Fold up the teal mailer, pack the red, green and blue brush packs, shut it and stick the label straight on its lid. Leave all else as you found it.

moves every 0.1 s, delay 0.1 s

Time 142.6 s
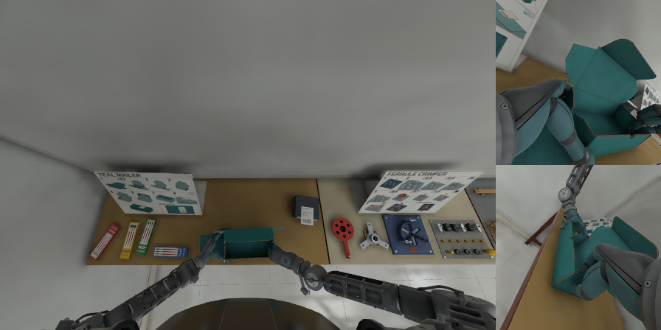C568 R531723227484592535406475523000t515536623i516556624m507544563r490541557e624619201 L476726232593538506502509400096t511519618i520381614m503384620r488384616e398634184 E500569

Ri501492497r500501499 Lt500496502
Rt503514495i502490496r500501499 Lt500495502
R498502500500500497500t503516494i502488495 Li502504503
R498504500500500494500i502488495
R497505500501500493500i502487495 Lt500494502
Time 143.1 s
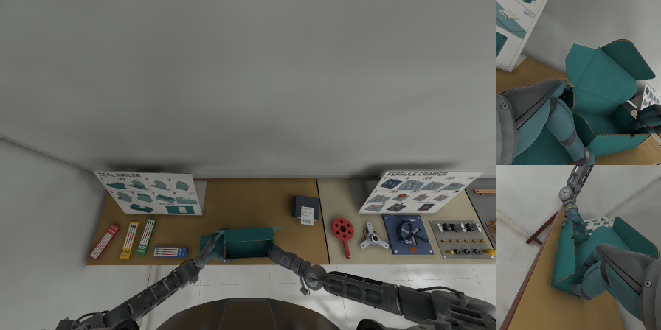C568 R531723227487593535405478523000t514537623i516556624m507545563r490543556e624620199 L476726232593538505502509400096t512518618i520380615m503384620r488384616e398634184 E500569

R497506500501500493500t504516494 Lt500494502i502506503
R497506500500500495500t505515495e494506494
R498507501
R498508501 Li502506503
R499509500
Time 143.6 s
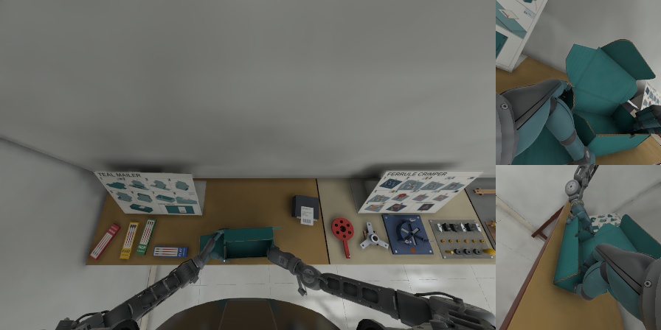C568 R530725227493593535404484523000t513536623i516555624m507545562r490543556e623621197 L476726232593538506502509400096t512517618i521381615m503384620r488384616e398634184 E500569

R499510500t504515494i503487494
R499511500 Lt499495501i502506502
hold
hold
Li502504502
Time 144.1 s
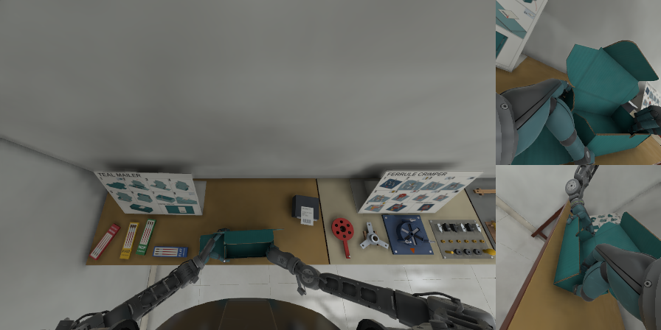C568 R530725227493593536404484523000t512535623i518553623m507546560r490543556e622621197 L476726232593538506502509400096t512516618i522384616m503384620r488384616e398634184 E500569

Li501502502
Lt499497501i501502501
Lt498497501i501502501
Lt500497501
R501507500t504513497i499493497 Lt500497501i501501501
R501504500t504510498i499495498 Li500501501
R501502500t504508498i499497499
R500500500500500502500t504506498i501498499
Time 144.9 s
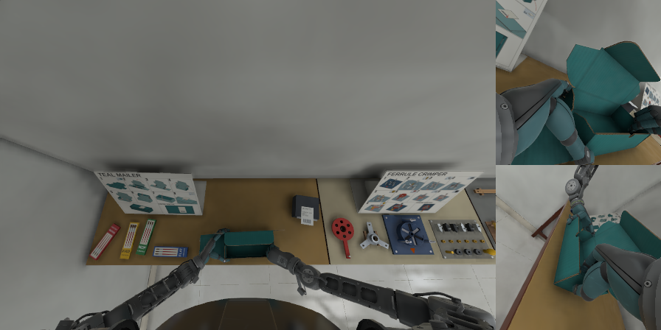C568 R530725227494593535404485523000t512535623i517554623m507546561r490543556e622621197 L476726232593538505502509400096t511516619i521382615m503384620r488384616e398634184 E500569

R500499500500500503500t503505499i500498500
R501499500500500505500t503504499 L501500500
R501500501500500506500i500499499m500500501 Lt501505497i501492494m500490492r500492494
R501500501500500507500t503502500i500501500m500500502r500500501 Lt503510493i500489492
R501500500500500506500m500499503r500499503 Lt502511493i500487491r500492494
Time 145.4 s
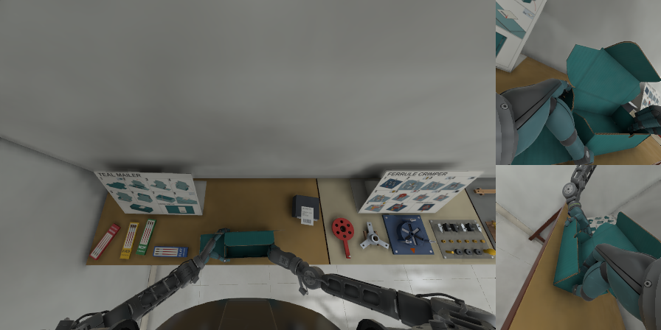C568 R530724227486593535406477523001t513535623i516556624m507545563r490543556e623620198 L477725232593537505502509400096t512520616i522376611m503377614r488379612e398634184 E500569

R500502500499500504500t502501500m500499503 Lt502510495i499495496r500494496
R499503499t500501500i500498500m500499503r500499503 Lt507510495i500502502m501499499
R498505500500500501500t499502500i500497499 Lm501499500
R498507500i500496499 L493498500499499500500t502503498i500503503
R498508500t500504499 L483495500497498500500
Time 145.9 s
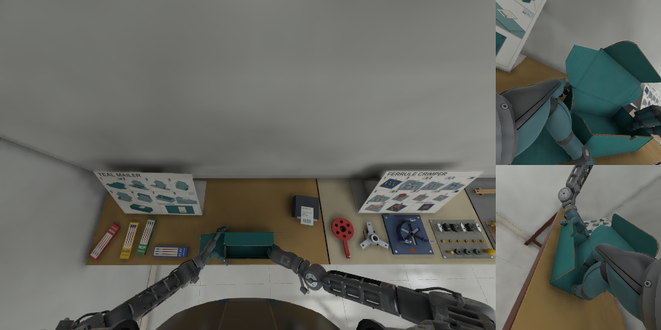C568 R530725227481592535407472523001t513534624i516556624m507544565r490542560e623621201 L476725232593537506502509400096t514533610i521374610m504373612r488373608e398633184 E500569

R498509500m499500502r500500499 L471492500495498500500t501501500
Rt502505499 L466490499495497500500
L463486500496498502500
L461481499496499505500
Rm500500502 L464479501498504508500t500499500
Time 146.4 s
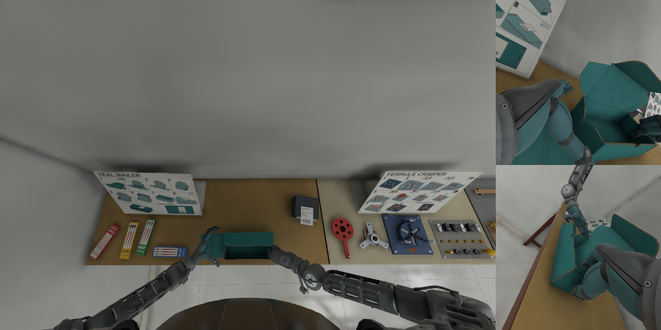C568 R530725227481592535407472523001t513534624i516555624m506544564r490542559e623621201 L463721232592540506506502400096t515533610i521374610m504373612r488373608e385624182 E500569

L473482503500509510500
L484486505502514511500
L489490505503517511500
L491491504503517511500
L491492504503517511500
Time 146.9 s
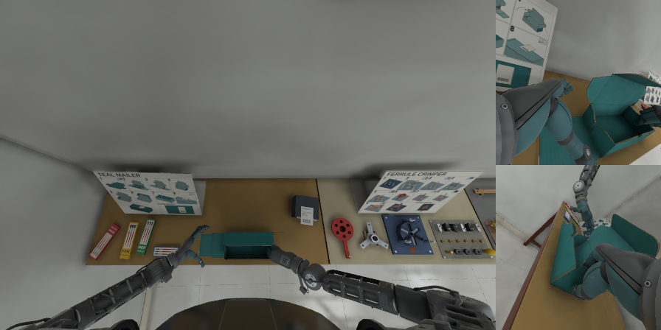C568 R530725227481592535407472523002t513534624i516555624m506545563r490542559e623621201 L452714233583555490485503401096t515533610i521374610m504373612r488373608e372612190 E500569

L492492503503517511500
L493493504504516512500
L493493503504515513500
L493493502505515513500
L493494503506514513500
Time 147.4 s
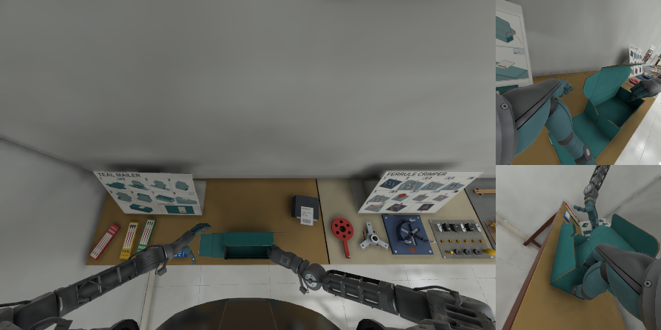C568 R530725227481592535407472523002t513534624i516555624m506545563r490542559e623621201 L448711234562574472456503410096t515532610i521374610m504373612r488373608e366603200 E500569

L493494502506514513500
L495495501504511511500
L496497502502506506500
L498500500
L498500499500500500500
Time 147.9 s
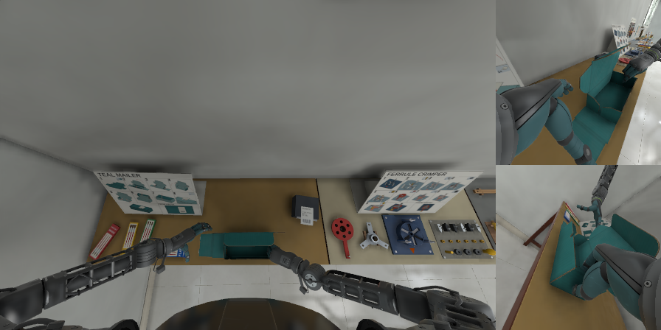C568 R530725227481592535407472523002t513534624i516555624m506545563r490542559e623621201 L446709235546583469443501418096t515532610i521374610m504373612r488373608e363598205 E500569

hold
L499500500
Rt503507498i501497499
R498511500t503508498i501496499m500499502r500501499
R498513500m500500501r500501498
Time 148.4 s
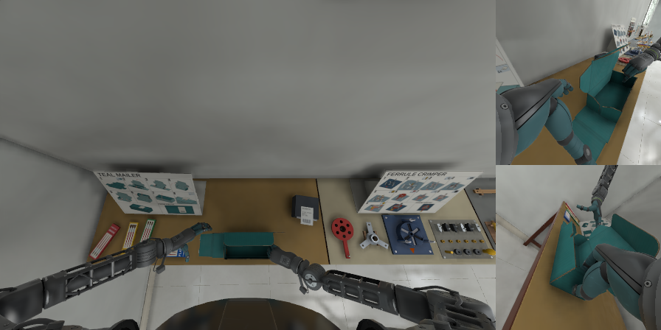C568 R530725227481592535407472523001t513534624i517555624m506545563r490542559e623621201 L446709235546583469443501418096t515532610i521374610m504373612r488373608e363598205 E500569

R498514499m500500501
R498514499t503509498m500499501r500501498
Ri500497499
hold
hold
Li500501501m500501500
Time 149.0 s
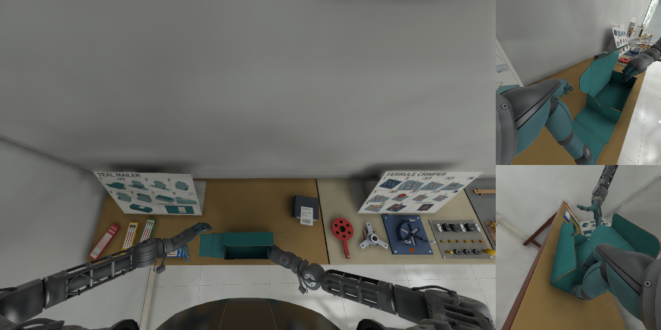C568 R529725227481592535407472523002t513533624i517553624m506546561r490543556e622622200 L446710235546583469443501418096t515532610i521374610m504374612r488373608e363598205 E500569

Lt500496504i498505505m499515504r500508504
Lt502490508i496512510m500557498r499541508
Lt498483511i495517511m501572478r501578484
Lt500484509i496516508m503561459r502574462
Lt502489506r503543453
Li499504502m501510482r502512470
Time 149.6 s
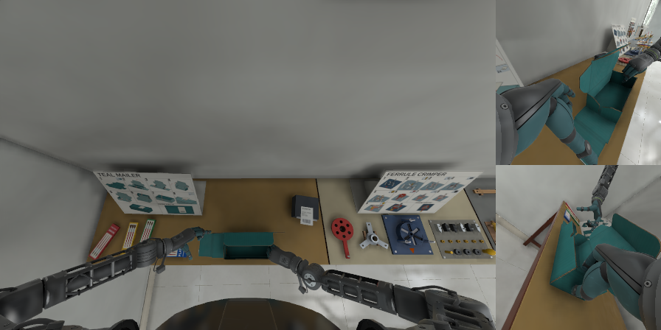C568 R529725227481592535407472523002t513533624i517553624m506546561r490543556e622622200 L446709235546583469443501418076t516514622i516393623m506454580r489458579e363598205 E500569

Lt500498501
Lm500501498r500500496
Lt498500500
R500515498
L498502497500501502500
L497506493501503505500
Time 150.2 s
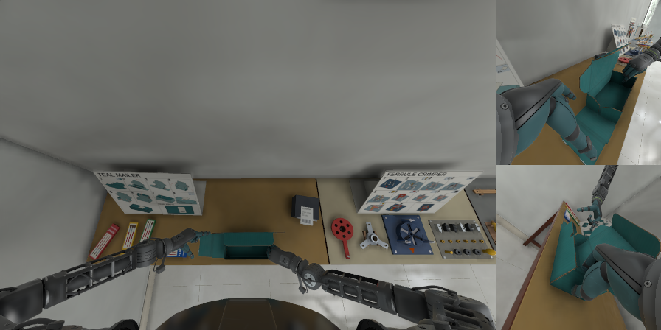C568 R529725227481592536407472523002t513533624i517553624m506546561r490543556e622622201 L446709235546583469443501418072t516512623i515394624m506457574r490460566e363598205 E500569

L496510489502506509500
L494512487504508512500
L493513488506509514500
R500515498 L492514489508509515500e501502502
L492512494511508515500e501503504
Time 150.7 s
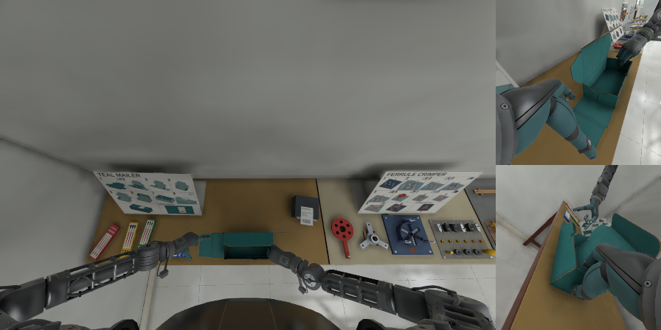C568 R529725227481592536407472523002t513533624i517553624m506546561r490543556e622622200 L443715230527592471434495425072t516512623i515394624m506457574r490460566e364599207 E500569

L493508499514507514500e501502505
L495503505516506511500e500501506
L497499508517506509500e501501506
L500496509516505506500e500500505
L501494508514504504500e500500504
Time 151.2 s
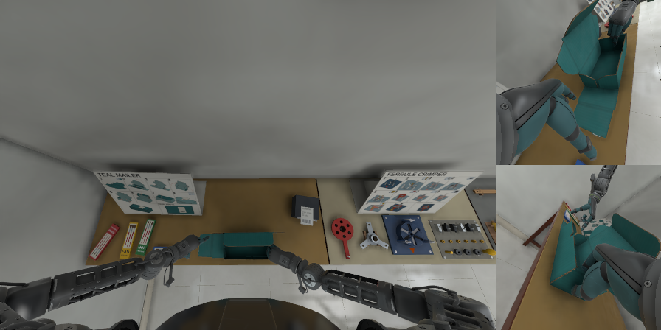C568 R529725227481592536407472523002t513533624i517553624m506546561r490543556e622622200 L441718232506600493427500432072t516512623i515394624m506457574r490460566e364600209 E500569

L502494506511502502500e500501503
L501495504507501501500
L500497502
hold
hold
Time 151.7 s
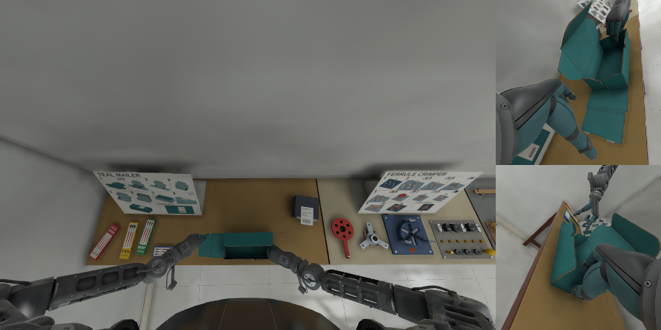C568 R529725227481592536407472523002t513533624i517553624m506546561r490543556e622622200 L442716236503600506425507434072t516512623i515394624m506457574r490460566e364600210 E500569

hold
hold
L497500498
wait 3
L497504499502501501500t500491502i500509502
L497508499504502501500t500488501i500511501
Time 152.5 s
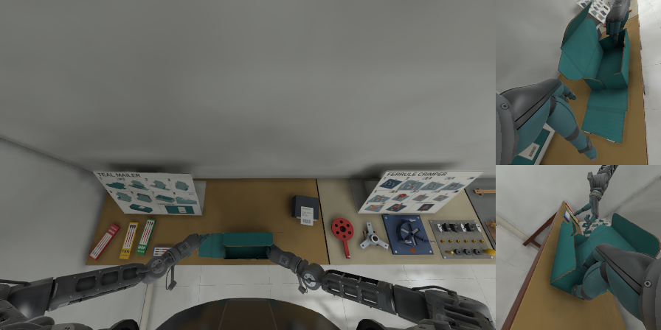C568 R529725227481592536407472523002t513533624i517553624m506546561r490543556e622622200 L441716235503600507425507434069t516510624i515396624m506457574r490460566e364600210 E500569

L497511498504503501500t499489501i499514500
L497510498504503501500t500491498i500512493
L496510499505503501500t500491493i500513485
L496510499505502501500t500488486i501512484
L496510499505502501500t500489484i501509489
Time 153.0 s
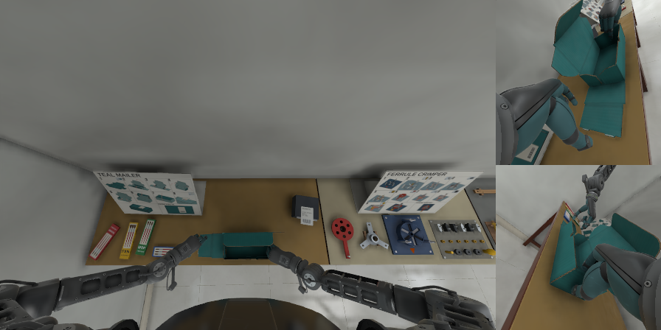C568 R529725227481592536407472523002t513533624i517553624m506546561r490543556e622622200 L440721235502599514422510438041t516493621i515419615m506457574r490460566e366604209 E500569

L497510498504503501500t500492489i500503496
L496511498504503502500t500495494i500502499
L496510498504502502500t499500500i500502499r500500499
L496510498505502501500t500498500i500504499m500500497r500500497
L496509498504503501500t501499499i500500501m500499500r501500500
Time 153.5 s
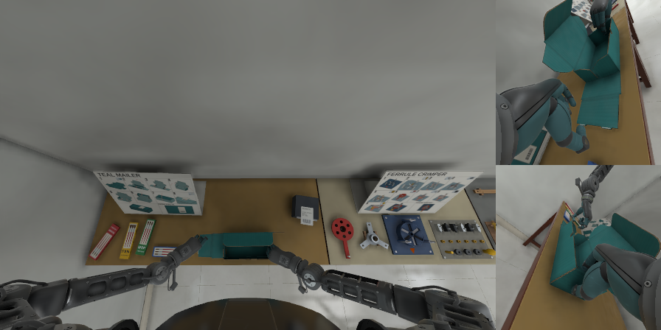C568 R529725227481592536407472523002t513533624i517553624m506546561r490543556e622622200 L439727235501597523419514443027t515483608i516426607m506457574r490460565e368608208 E500569

L498506499503502501500t501498499i500499501m500500501r500500501
hold
L498501499
hold
L498500499
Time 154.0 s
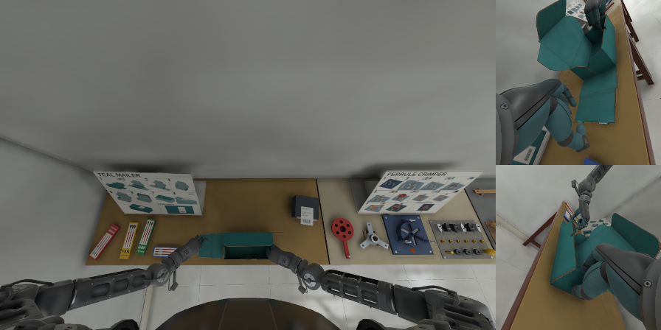C568 R529725227481592536407472523002t513533624i517553624m506546561r490543556e622622200 L438728235500597525418515445026t516481607i516425608m506457575r490460566e369609208 E500569

R501515498499500498500t503515496i501492497 L499503499
Rt505523492i503485493 L499509499
R500515498499500497500t505523491 L499514499
R500515498499500497500t505523491i503485493 L499516500
R500515498499500496500 L499513500
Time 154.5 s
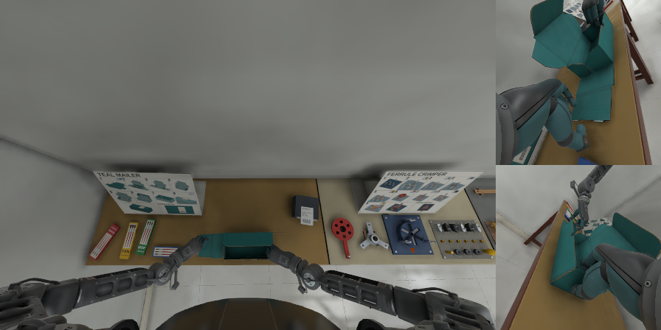C568 R529725227484592536406474523000t513534624i521551623m506546561r490543556e622622198 L439733235500597525418515445026t516481607i516425608m506457575r490460566e371612208 E500569

R499515497m500499502 L501508500
R499515497499500497500i493490495 L504503499
R500515497i492491495 L509502500
L514502500
Ri500487493 L515502499t502501501
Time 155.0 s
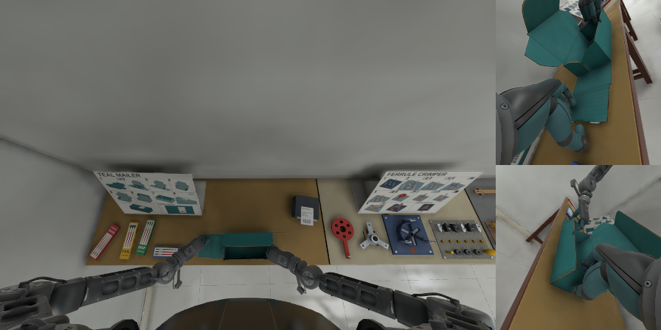C568 R529725227486593535406477524000t513533624i517552623m506546560r490543556e621622196 L441734235500597525418514445025t514481606i516425608m506457575r490460566e372615208 E500569

R501515497500499499500 L513502499t503501501
hold
Ri496489494
Lt507498500
hold
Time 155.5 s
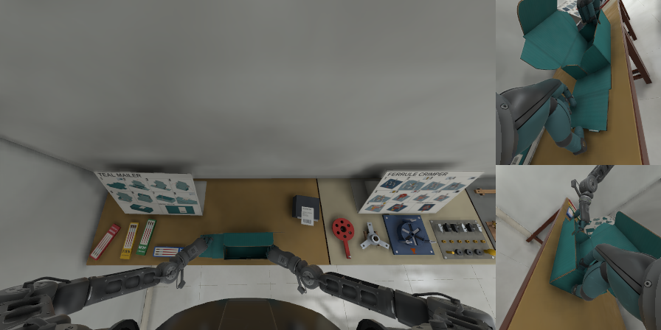C568 R529725228486593535406477523000t513533624i518551623m506546560r490543556e622622197 L443734235499597525417513445027t512483607i516425608m506457575r490460566e373616208 E500569

R501515497i501487494 L507502499t508497499
L507498499500500496500t508497499
L508493499500500494500t509496499
L509489498501501492500
L511486498501501491500t508495498
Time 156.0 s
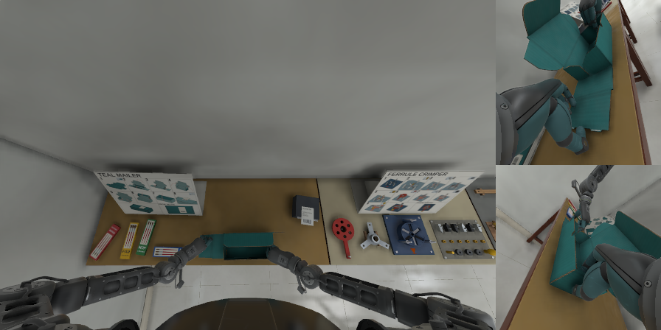C569 R531725228486593535405477523001t512533624i517551623m506546559r490543556e624622197 L445732235505597525418518446029t514485608i516425608m506457575r490460566e374614208 E500569

L512485498500501489500t509494497
L514483498500502487500
L516482498500502486500t509493496
L519483497500502486500t509493496
L522484498499501487500t509493497
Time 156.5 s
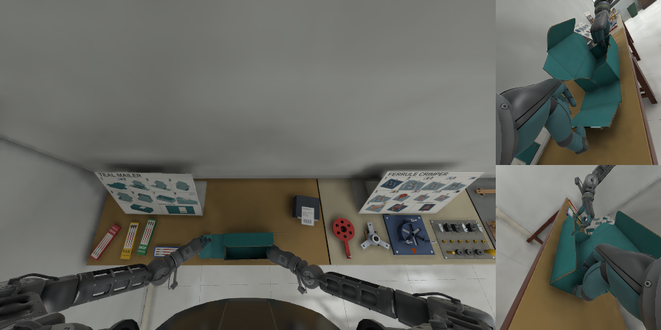C568 R529725227486593535405477523001t512532624i517550623m506545559r490543556e622622197 L446723235524594524420533450024t516480605i516425608m506457575r490460566e369609211 E500569

L522487498500501489500
L506494498500500495500t508497499
L486503497500499500500t505501501
L475513497500498503500t504503501
L477520500500498504500t497503502
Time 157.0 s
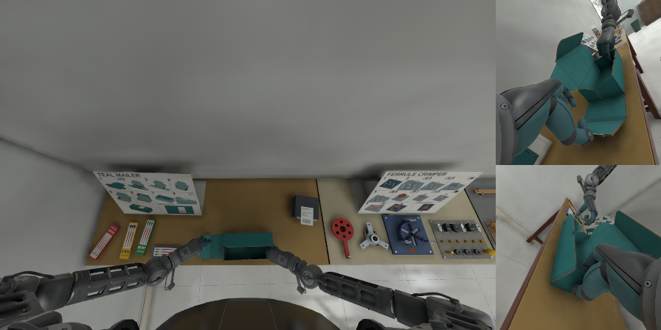C569 R531725228486593535405477523001t512533624i517551623m506546560r490543556e624622197 L447722235528593524422536450021t524477604i516425608m506457575r490460566e370608212 E500569

L484524499t493504502
L490523499500500502500t492504502
L495515499
hold
hold
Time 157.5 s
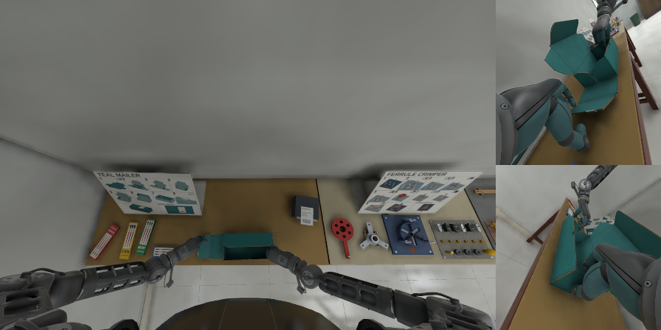C568 R528725227486593535405477523001t512533624i517551623m506546560r490543556e621622197 L441731235525594524421534450026t516482607i516425608m506457575r490460566e371613213 E500569

hold
L505502498500499500500
L511503497
L516500496500499498500
L514494498500500496500
L513489499500501495500
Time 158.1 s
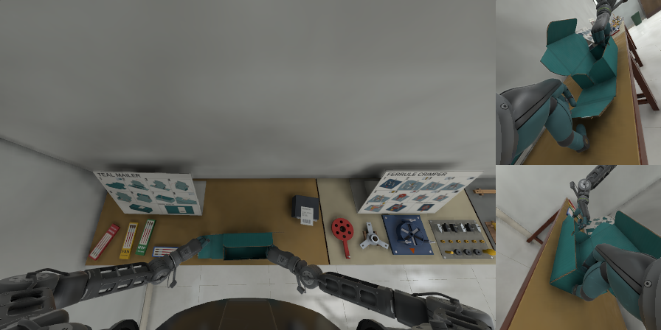C568 R528725227486593535405477523001t512533624i517551623m506546560r490543556e621622197 L446731234526593524422535449026t516482607i516425608m506457575r490460566e373615213 E500569

L512485500500501495500
L512481499500501496500
L513478499500501496500
L516475499
L520472499
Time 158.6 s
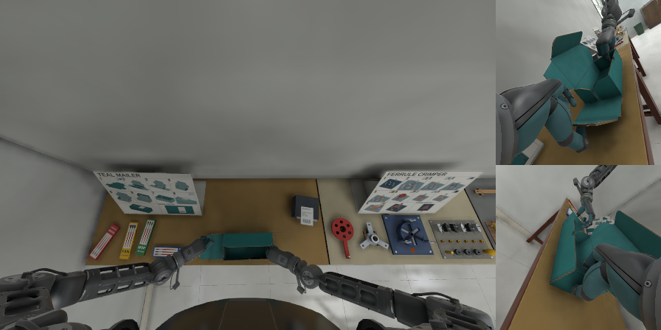C568 R529725227486593535406477523000t512533624i517551623m506546560r490543556e621622197 L453722234534591524424541450026t516482607i516425608m506457575r490460566e371612213 E500569

L527471499500499502500t500499500
L532473500500499504500
L534478500500499504500
L529484500500499504500
L506492500500498507500t504498499m500501498
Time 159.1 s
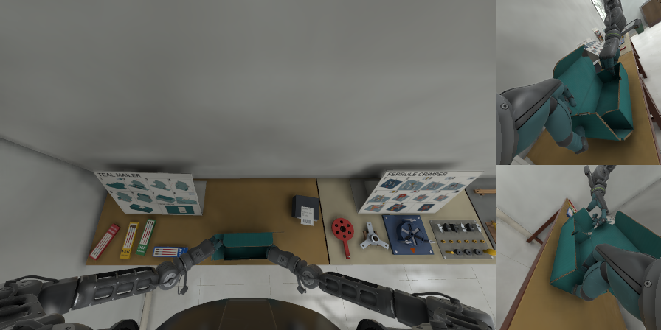C568 R529725227486593535405477523001t512533624i517551623m506546559r490543556e622622197 L467710234529593524422537450028t514483607i516425608m506455576r490460566e370611209 E500569

L479497499500497510500t504497499
L455498497500496511500m500501498
L447495494500497509500t502498499
L452489490500498507500t500500499m500500501
L462484488500499506500t499501500m500500501
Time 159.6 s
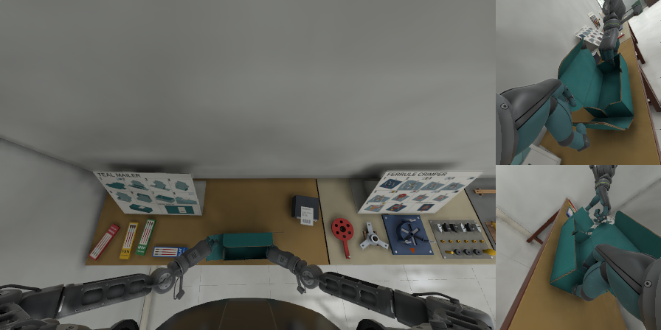C568 R528725227486593535405477523000t512533624i517551623m506546560r490543556e621622197 L452707233513596525419525446024t518480606i516425608m506457573r490460566e363598206 E500569

L479487491500499504500
L491494495
hold
hold
hold
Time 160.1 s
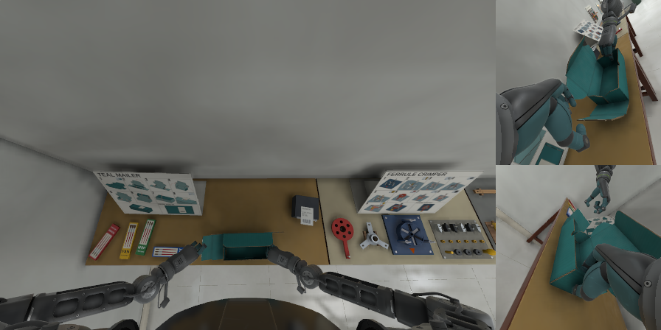C568 R528725227486593535405477523000t512533624i517551623m506546560r490543556e621622197 L445703230509596525419522445026t517482607i516424609m506457574r490460566e361593206 E500569

Lt500501502i500499502
Lt501505509i498493510
Lt501513515i498480515
Lt499522515i499477513
Lt497524509i501481506
Lt499518502i501492502
Lt500509499
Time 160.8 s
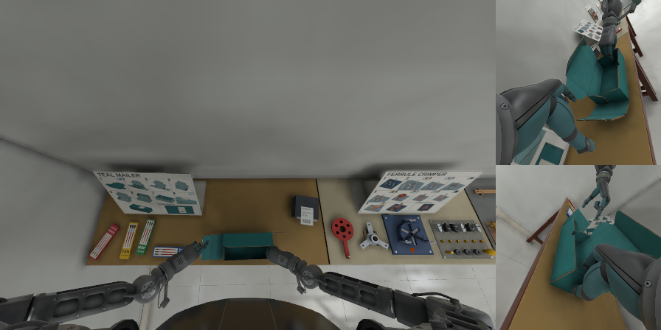C568 R528725227486593535405477523000t512533624i517551623m506546560r490543556e621622197 L445703230509596525419522445067t515509624i515397625m506457574r490460566e361593206 E500569

Lt500504499i500497499
Li500497499
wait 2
L495501498502502499500t500483502i500516502
L492502497504504498500i500517502
L489502496504505498500t500486501i500515501
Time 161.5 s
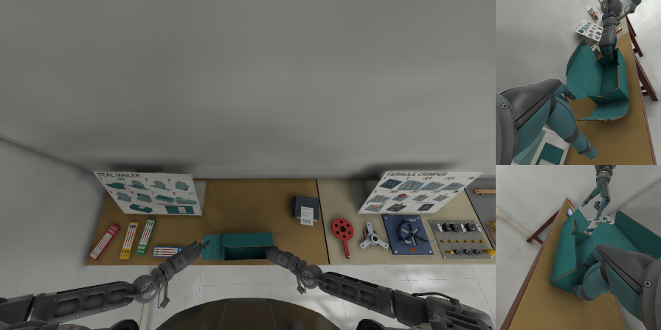C568 R528725227486593535405477523000t512533624i517551623m506546560r490543556e621622197 L444703230510596527418523447059t516504625i515404626m506457574r490460566e361592206 E500569

L489502496504505498500t499490500i500510500
L489502496505506498500t499490500i500510500
L490503495505506498500t500489500i500510500
L490502496505506497500t500501500i500501500
L490502495504505497500t500495499i500506499m500500499r500500499
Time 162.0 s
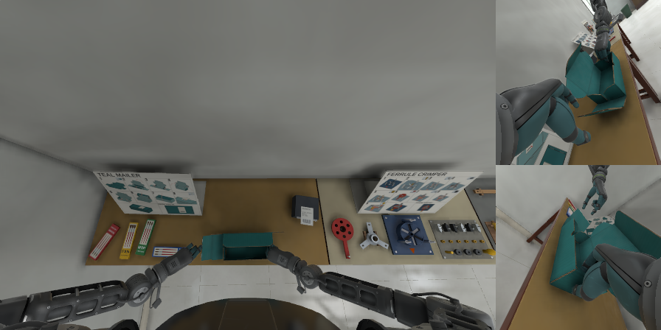C568 R528725227486593535405477523000t512533624i517551623m506546560r490543556e621622197 L440704229517593533415530457032t515486625i515421626m506457574r490460566e361591206 E500569

L489502496505505498500t500499500i500503500m500500499r500501500
L490502496505505498500i500504500m500499500r500500501
L490503497504505498500t500499500m500500501r500500501
L491504496504505498500t501490498i501510498m500500499r500499498
L492505497504505497500t500496500i500501500m500501500r500500499
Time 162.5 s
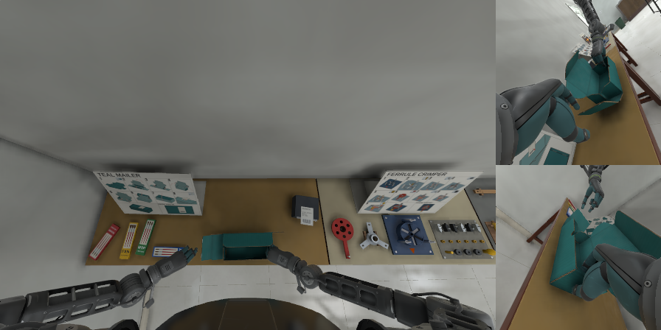C568 R528725227486593535405477523000t512533624i517551623m506546560r490543556e621622197 L435705227524589539413538469026t515483624i515427625m506456574r490460566e361591206 E500569

L493507497504504497500i500498500
L493509498503504497500m500500501r500500501
L493511498503503496500t500501500
L494514499503503495500
L496516499503502495500
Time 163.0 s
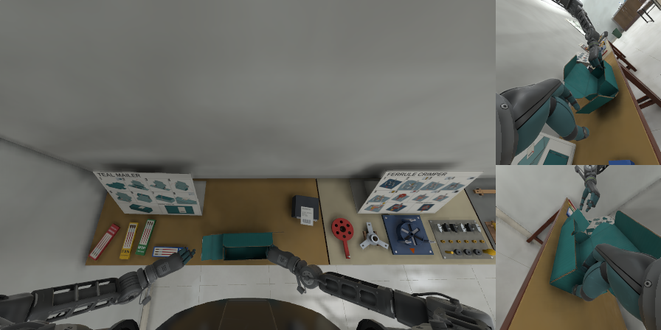C568 R528725227486593535405477523000t512533624i517551623m506546560r490543556e621622197 L433709227532585542414544476026t515481625i515425625m506457574r490460566e362597207 E500569

L497517499502502495500
L497517499502502496500
L497517500502502496500
L499516500502501496500
L508515500502501495500
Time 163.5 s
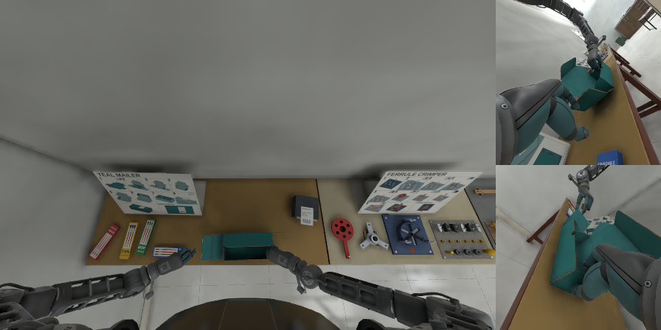C568 R528725227486593535405477523000t512533624i517551623m506546560r490543556e621622196 L433718227541580544417553482026t515481624i515425625m506457574r490460566e367607208 E500569

L518512500502501495500
L525499500502501497500
L527485500501501499500
L529476499
L532475500
